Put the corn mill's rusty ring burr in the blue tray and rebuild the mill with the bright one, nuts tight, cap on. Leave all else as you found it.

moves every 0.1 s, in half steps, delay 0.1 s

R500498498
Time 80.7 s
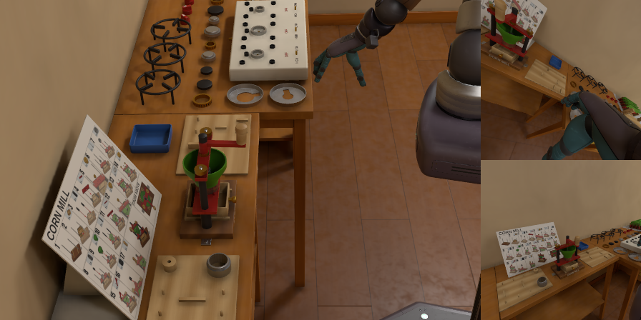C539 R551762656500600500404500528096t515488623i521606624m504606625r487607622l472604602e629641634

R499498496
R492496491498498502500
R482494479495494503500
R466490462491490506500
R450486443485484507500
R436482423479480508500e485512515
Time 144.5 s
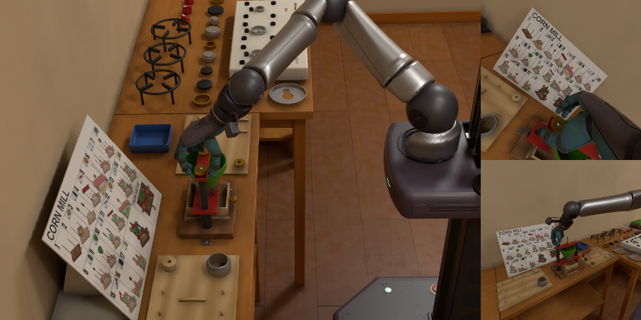C539 R464766577500600500400500504041t533518624i524574626m506574625r490540566l479539560e542704651

Rt492501500
R500498498
R490500486
R475502477
R469502481
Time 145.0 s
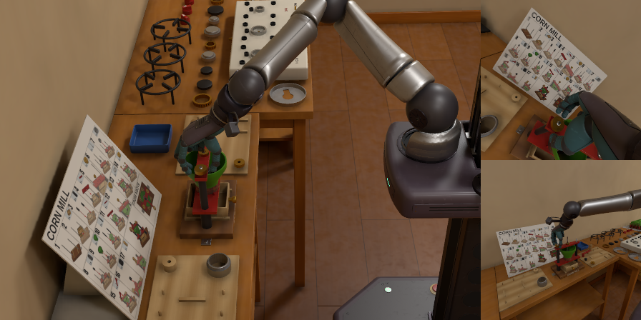C539 R464766576500600500400500504040t515520624i524574626m506574625r490540566l479539560e541704650

R472502495
R484500513
R495498522
R497498528t499507500
R495498532t497509499e513508520
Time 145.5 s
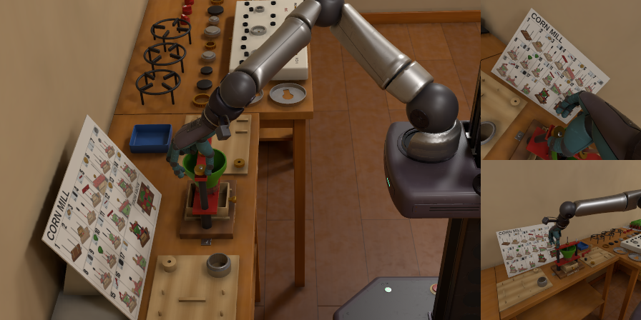C539 R460767576500600500400500504046t518513625i524574626m506574625r490540566l479539560e540705649

R489500532t495511499
R481500529t493513499
R475498519t492516498
R472498507t494520498
R476498491t499522498
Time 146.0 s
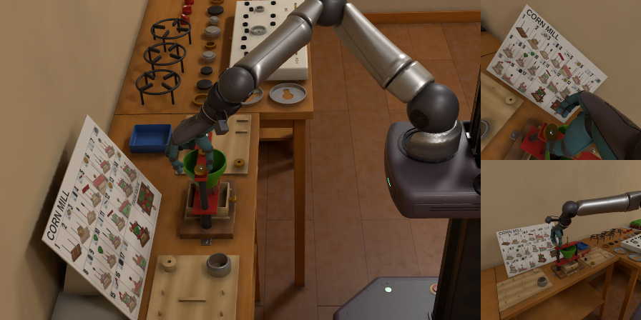C539 R458767580501600500400501504050t512510625i524574626m506574625r490540566l479539560e540706651

R483498477t504516498
R495498470t506509499
R505498470t507502500
R513498476t505496501e492500488
R519498481t505492502e496500496
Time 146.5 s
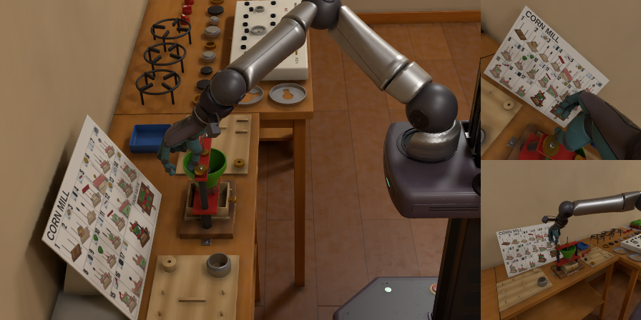C539 R455766577500600500400500504025t512534622i524574626m506574625r490540566l479539560e537706648

R526498491t503489502
R528500501t502486502
R526500513t500484502
R523500523t497481503
R513500532t493480503
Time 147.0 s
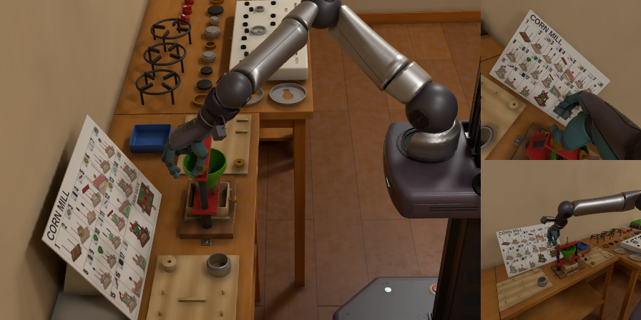C539 R458766574500600500400500504027t522532622i524574626m506574625r490540566l479539560e538705648

R505500536t489482502
R493500536t488487500
R483500531t487497499
R479500517t490504499
R476498503t494508500e486514494
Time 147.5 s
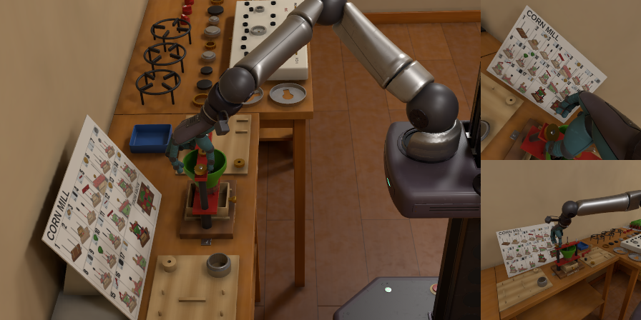C539 R459766579500600500400500504053t514506624i524574626m506574625r490540566l479539560e541705651

R482498487t499509500
R485496479t502511500
R495498472t506511500
R503498468t510512501
R511498468t514511501
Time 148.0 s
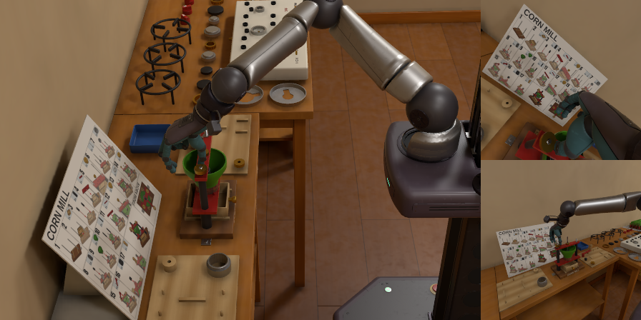C539 R455766579500600501400500504044t501515623i524574626m506574625r490540566l479539560e538707649

R519498469t518509501
R525498477t520504501
R529498485498502500500t521499502
R530498497t521489503
R527502515t514483504e515502518
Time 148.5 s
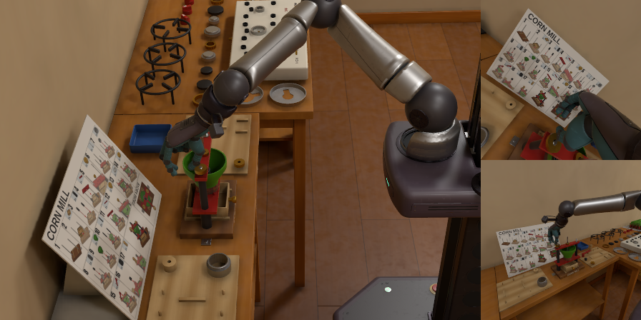C539 R456766575500600500400500503022t514537621i524574626m506574625r490540566l479539560e538705648

R515500528t506480504
R505502532t502482503
R493502530t498485501
R485502527t493490501
R481500517t490495500
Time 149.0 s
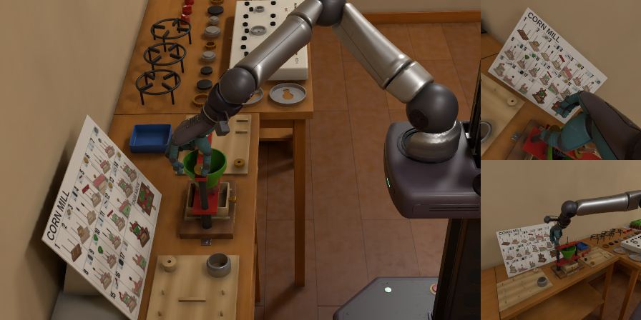C539 R459766578500600500400500504046t534513624i524574626m506574625r490540566l479539560e540706651

R478500507t487502501
R480500497t486508501
R482500489t484514501
R489500484t484520500
R495500482t485525499e488504488
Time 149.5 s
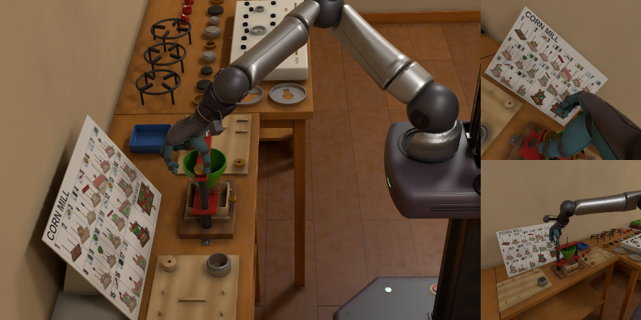C539 R456766577501600500400501504059t526500624i524574626m506574625r490540566l479539560e538706648

R504500486t485528498
R512498492t484529496
R518498501t484524495
R522498511t485517496
R523498523t486508497
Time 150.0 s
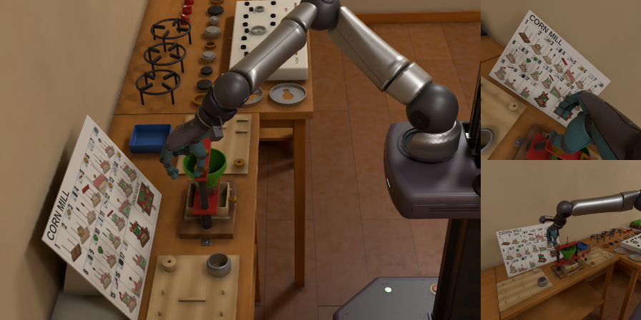C539 R457766573500600500400500505031t517528623i524574626m506574625r490540566l479539560e537706647

R519496531t487498500
R513496536t490488502
R509498534t493481505
R517498531t493474506e519504523
R525498521t497473505e519504521
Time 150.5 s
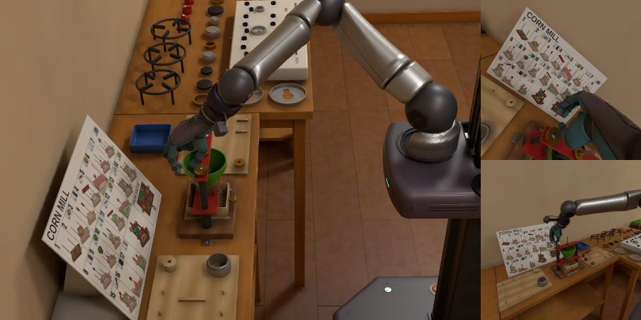C539 R458766578500600500400500504018t506541618i524574626m506574625r490540566l479539560e540705650

R532498499t502479503
R531494481t509494502
R525494477t510502501
R517496483t508505500
Rt504504500
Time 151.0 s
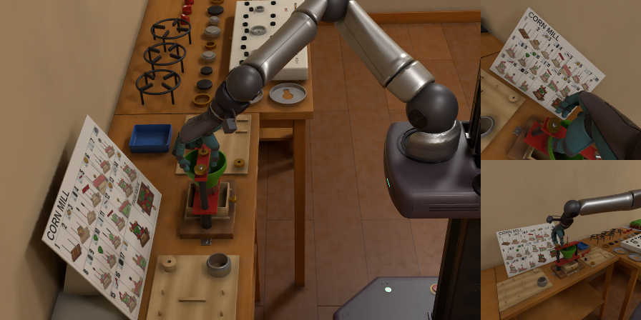C539 R464765578500600500400500504042t512517625i524574626m506574625r490540566l479539560e543703651

R504498498
hold
hold
R488504486
R475510477
R469510479
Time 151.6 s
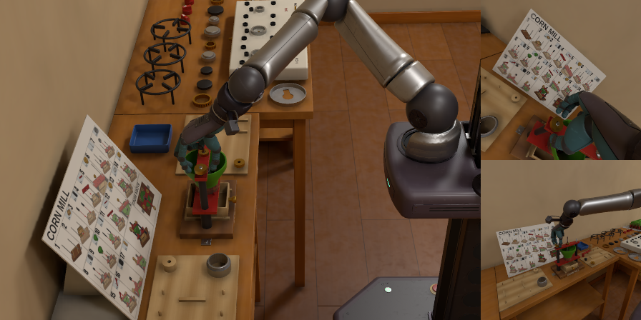C539 R463765576500600500400500504040t515520625i524574626m506574625r490540566l479539560e541704650

R474506493
R484502513e494512504
R495500522t501505499
R497500530t500508499
R495500534t498510499
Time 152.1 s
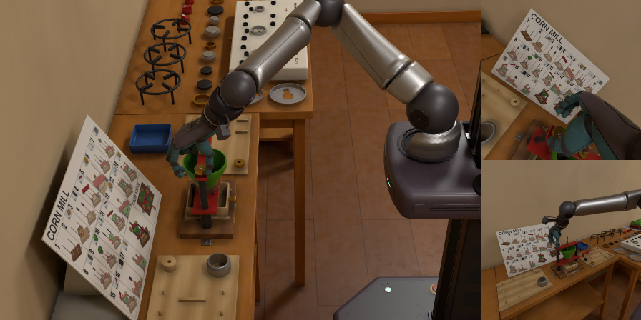C539 R460766575500600500400500504046t517513625i524574626m506574625r490540566l479539560e539705649

R489500532t495511499
R481500531t492512498
R475500521t491516498
R472500509t491520498
R474498493t496524497
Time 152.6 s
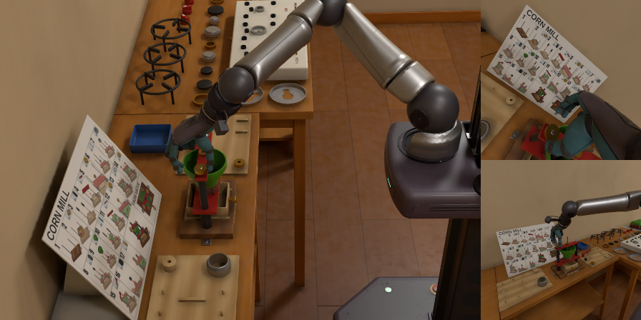C539 R459766579501600500400501504052t515507624i524574626m506574625r490540566l479539560e540706651

R481498477t503520498
R493496470t506511498e481506483
R505496468t506504500
R513498476t505498501
R521498481t504493502
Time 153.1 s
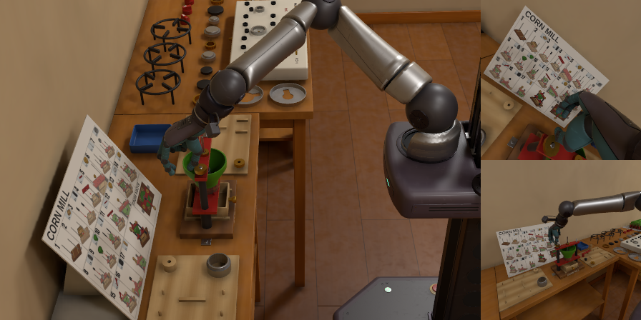C539 R455766576500600500400500504025t513534621i524574626m506574625r490540566l479539560e537706647

R524498491t503491502
R528500501t502487503
R526500513t501484503
R523500523t498481503
R513500534t494479503
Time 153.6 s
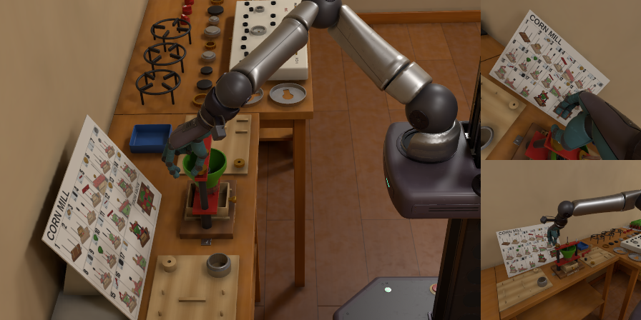C539 R458766574500600500400500504026t522533622i524574626m506574625r490540566l479539560e538705648

R503502538t490480502
R493502536t488485501e509512520
R483500531t487495500
R478498515t489504499
R476498503t492509499
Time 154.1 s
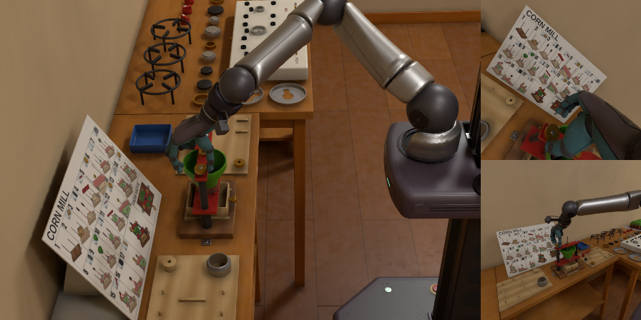C539 R459766579500600500400500504054t516505625i524574626m506574625r490540566l479539560e541705651

R482498489t497510499
R485498479t501512500
R493498472t506513500
R501496468t510513500
R511498468t514511501
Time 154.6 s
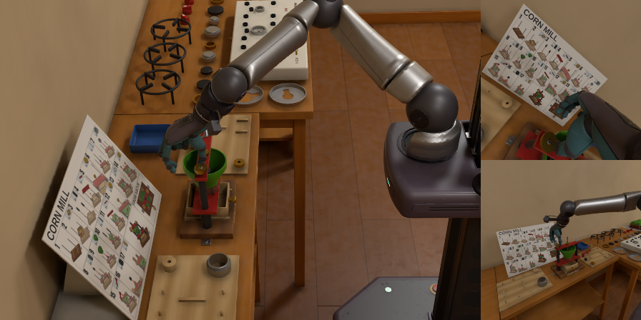C539 R455766579500600500400500504043t501516623i524574626m506574625r490540566l479539560e538706648

R519498471t517508501
R527498479t518502502e500498498
R532498489t518493503
R530502507t514486503
R523502519t507483503
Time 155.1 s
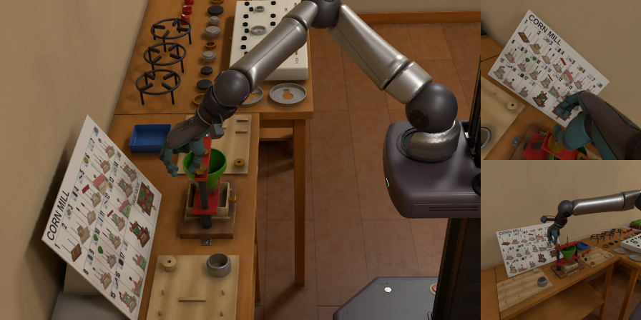C539 R457765574500600500400500504023t518536621i524574626m506574625r490540566l479539560e538705648

R513500530t501483503
R503500532t495485502
R493500532t492488501
R485500529t490493500
R479500519t488500500
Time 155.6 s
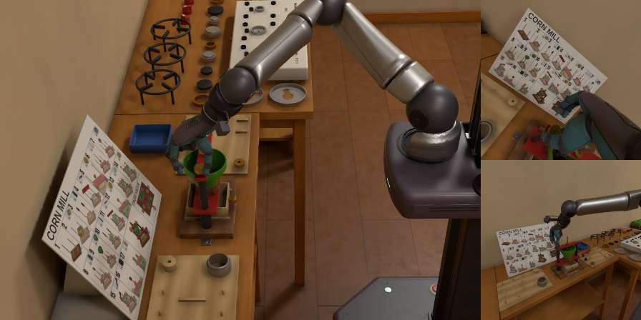C539 R459766578500600500400500504049t528510625i524574626m506574625r490540566l479539560e541705650

R476500507t487507500
R478500495t487514500e482512489
R479498485t490520500
R487498478t494525499
R493498472t500529499
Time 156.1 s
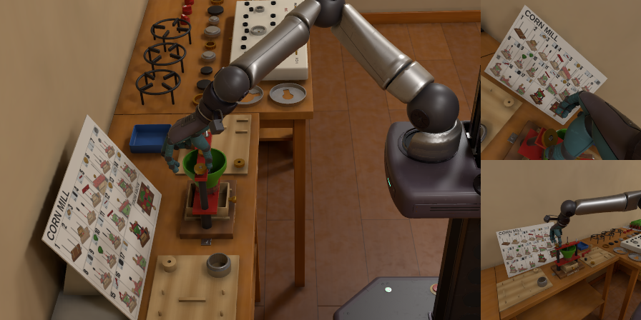C539 R456766579501600500400501504059t508500623i524574626m506574625r490540566l479539560e538706649

R503498472t508532499
R511498474t515531499
R519498479t520528499
R524498487t520518499
R524498495t522514499
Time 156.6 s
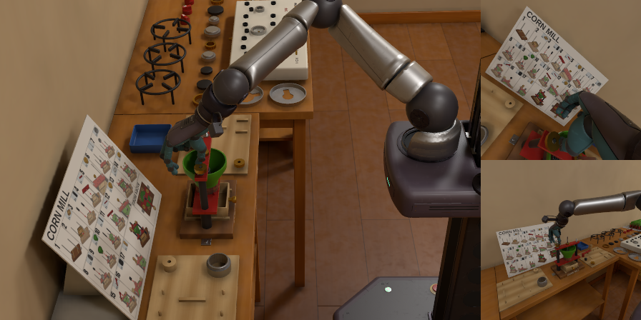C539 R457766577501600501400500504032t498527621i524574626m506574625r490540566l479539560e538705648

R520498503t523506500e512500514
R512498510t523498502
R510496514t522490504
R517496517t519482505
R525500517t512477506
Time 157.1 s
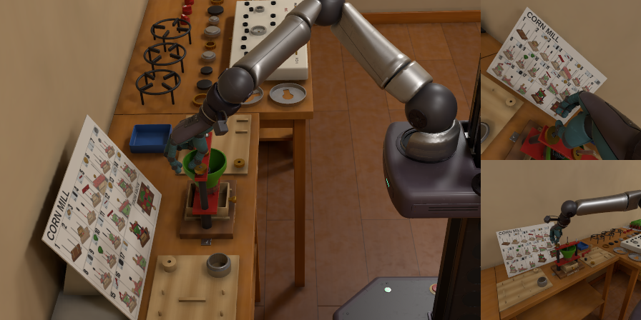C539 R458765579500600500400500504015t522544618i524574626m506574625r490540566l479539560e541705651

R536500497t507471506
R543496477t504465507
R541496471t498458508
R537494473t496449508
Rt497441507
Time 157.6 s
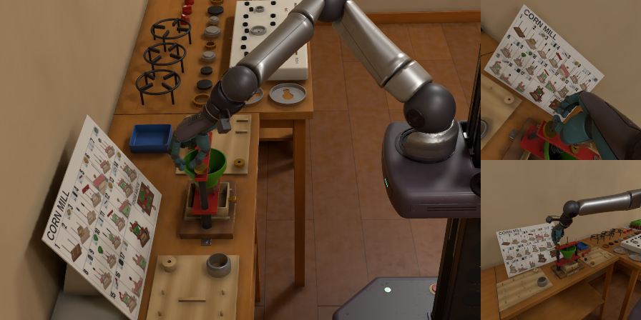C539 R460766580499600500400499506009t526550615i524574626m506574625r490540566l479539560e543703651

Rt495436506
Rt497449501
Rt494500500
Rt495524502
Rt496527501
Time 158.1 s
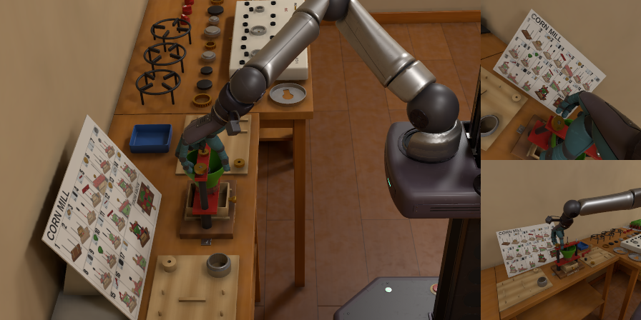C539 R465765577500600500400500504067t520492623i524574626m506574625r490540566l479539560e543703651

R502496502t498516500
R500496502t499507499e496508502
Rt499503500
hold
hold
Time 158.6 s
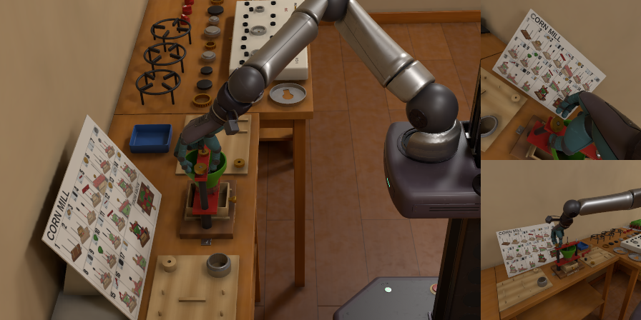C539 R464765577500600500400500504040t515519624i524574626m506574625r490540566l479539560e543703651

hold
Rt500505500i499493500m500495500
hold
Rt500505500i500493500m500495500
Rt500505500i500493500m500495500
Rt500505500i500493500m500495500
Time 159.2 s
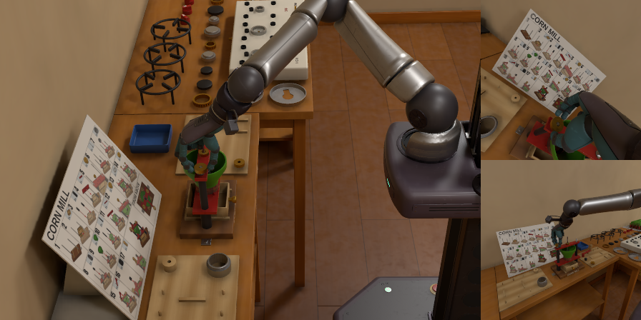C539 R464765577500600500400500504029t515524625i523567626m506569625r490540566l479539560e542704651

Rt500500499i500493500m500495500
Ri500498499m500495500
Rm500494500
Rt500507499i499493498m500499499
Rt501514498i499490498m500497498r500500498l500500498
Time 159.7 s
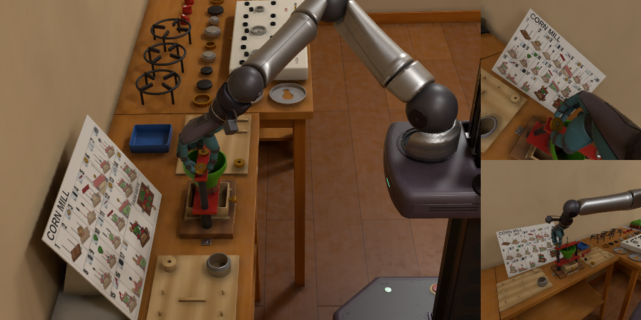C539 R464765577500600500400500504024t515524624i524564626m506563626r490540566l479539560e542704651

Rt502519495i498487496m500494496r500500497
Rt502516496i498488496l501500497
Rt501512497i498489497m500495498r500500497
Rr500500497l501501498
Rt502513497l500500498
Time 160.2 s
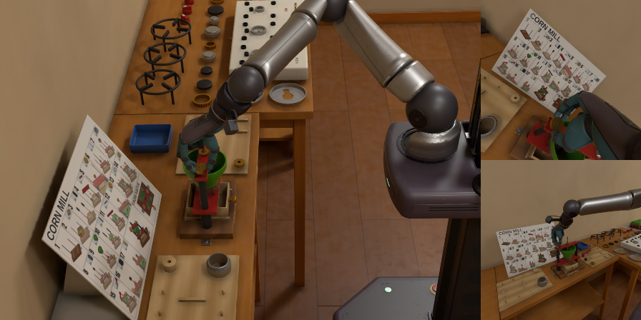C539 R464765577500600500400500504021t515527624i525563626m507563625r490540562l479540556e542703651

Rr500500497l500500498
Rt502515496i498488496m499494497l500500498
Rt502517496i497487496m499493497r500501497l500501498
Rt502518495l500501498
Rl500501498
R502496500t503515496i498488496m500494498r499501498
R502484500t503512497i499489496m500496498l500501499
R502466500r500501499
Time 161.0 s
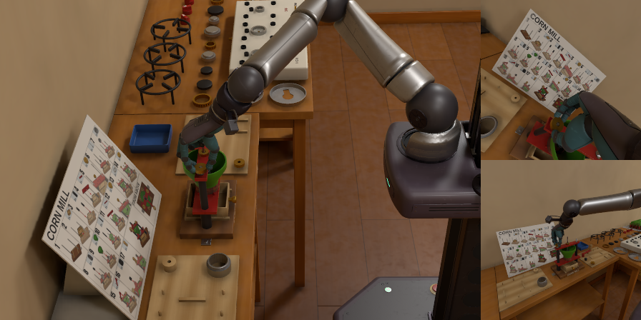C539 R464765577500600500400500504021t514527624i524563626m506563625r490541557l478541552e542703651

R504442502t502513497m500495498r500502499
R506420510500498500500t502514497i497488497e522476503
R513416540500494500500t500505499i499497500m500498500e541484525
R521418575500490500500t499504499i500498500m500497500e562496550
R525440591500488500500t498496503i501501502m500499502r500497511l501497509e568506560
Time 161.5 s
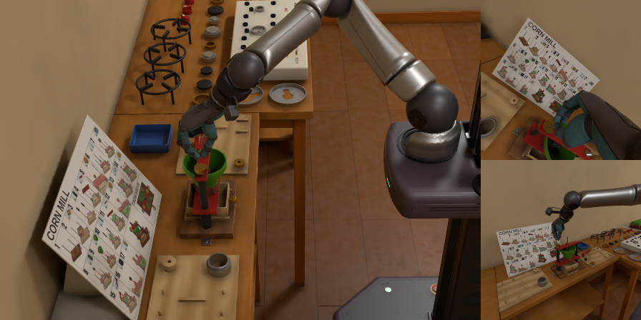C539 R464755578500600500400500503000t517540622i522552623m506558623r490543556l478542551e546700652

R520466569t499496503i501500502m500499502
Rt499498502i501499501m500498501r500498508
Rt500503500i500497500m500496500
Rt500505500i500498500m500496500
Rm500496500
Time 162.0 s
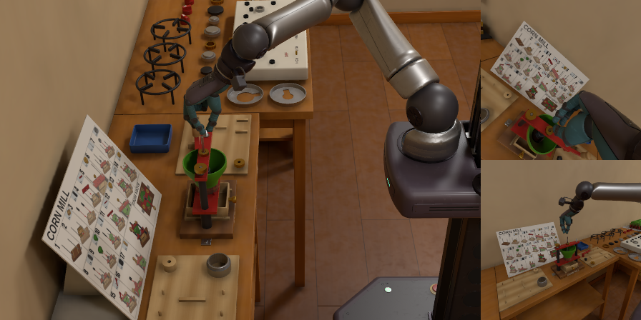C539 R467748590500600500400500498000t515538624i524551625m506555625r490540566l479539560e554701659

Rt500500501i500502500m500502500
R499498484500502500500t500485500i501516500m500516500
R493500462500506500500t500480500i501522500m500522500
R488510436500508500500i500518500
R483526421500510500500i499510500e442490444
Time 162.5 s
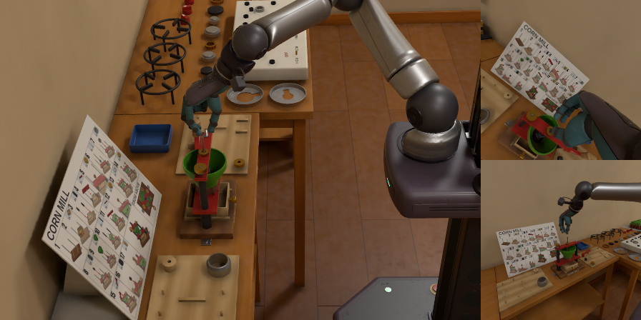C539 R467748588500600500400500499021t515529625i525564626m506566625r490540566l479539560e553700658

R488546430500510500500e446502454
R492564454e457514473
R497566480e474518491
R502558494e484518501
R502540498
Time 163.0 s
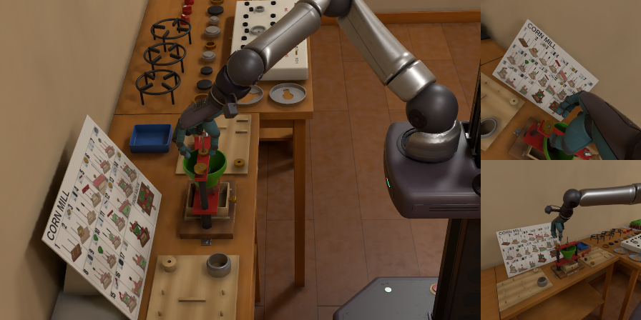C539 R464756577501600500400501504039t515520625i524574626m506574625r490540566l479539560e545700651

R502522498
hold
hold
hold
hold
